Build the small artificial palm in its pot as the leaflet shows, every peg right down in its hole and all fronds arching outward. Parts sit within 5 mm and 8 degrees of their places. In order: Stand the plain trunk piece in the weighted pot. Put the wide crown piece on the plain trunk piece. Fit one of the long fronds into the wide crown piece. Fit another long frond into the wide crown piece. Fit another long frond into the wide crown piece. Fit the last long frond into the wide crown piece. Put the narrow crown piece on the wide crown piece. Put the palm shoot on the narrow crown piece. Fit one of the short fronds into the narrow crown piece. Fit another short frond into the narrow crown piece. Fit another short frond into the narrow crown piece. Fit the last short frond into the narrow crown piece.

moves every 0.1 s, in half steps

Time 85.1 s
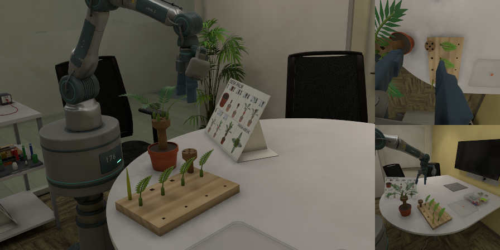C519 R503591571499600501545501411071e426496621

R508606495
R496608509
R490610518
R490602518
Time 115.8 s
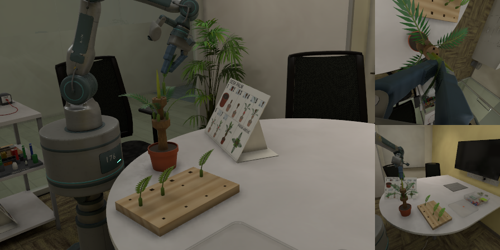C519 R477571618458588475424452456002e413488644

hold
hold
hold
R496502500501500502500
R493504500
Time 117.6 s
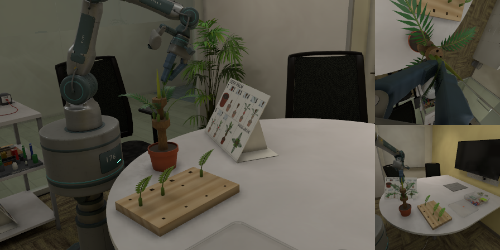C519 R477579617458587477425452455002e415488644

hold
hold
R498496501
R502482503
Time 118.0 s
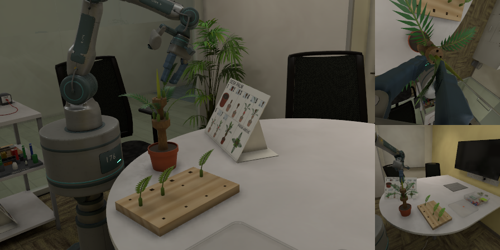C519 R477579617458587477425452455026e415488644

R510466508
R519452512
R525444513
R526442515
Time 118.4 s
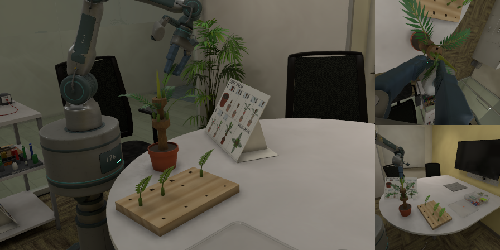C519 R481569620458588477425452455026e416488644

R527442516
R526446515
R524456509500502500500
R523480488501504497500
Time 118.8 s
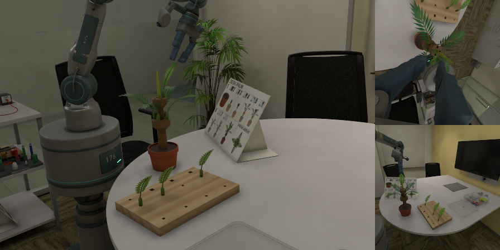C519 R487558623458588477425452456026e420490645

R527506464504508495500
R530532442509520485500
R534552427515532474500
R533558421516540464500
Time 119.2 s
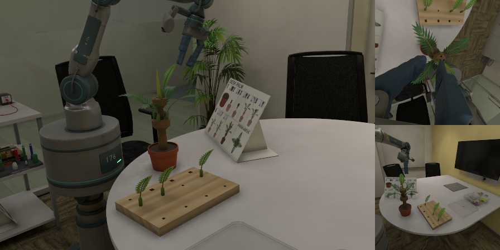C519 R494564612464593489414463464026e425492639

R534560418511546460500
R534562418505548462500
R537564416499548465504
R536564414496550474500
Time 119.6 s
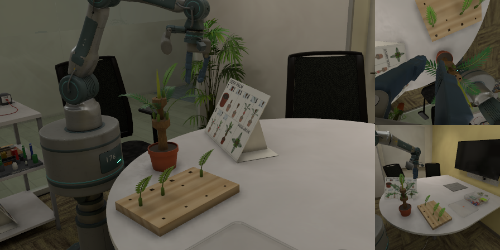C519 R503578594489599502401489496026e425493630

R533566413495552484500
R530568413499552494500
R525570416505550504500
R524572421515550512500
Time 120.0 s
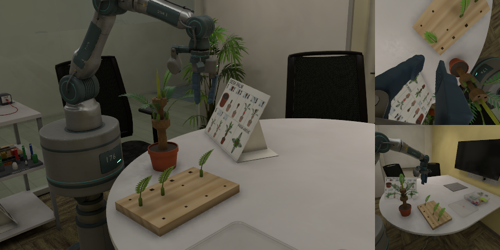C519 R509591578495600505405494530030e435502618

R521574428524550516500
R515576437537548517500
R509576447546546516500
R502582461551544513500
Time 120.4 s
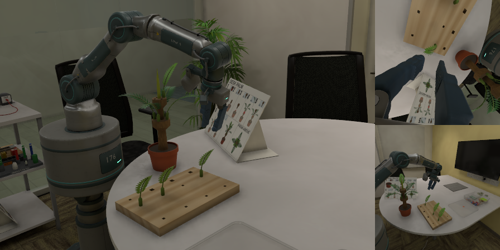C519 R514607563487595530423471558030e450527596

R493584478552540508500
R483578503540528501500
R479568523527518498500
R483548534513510499500
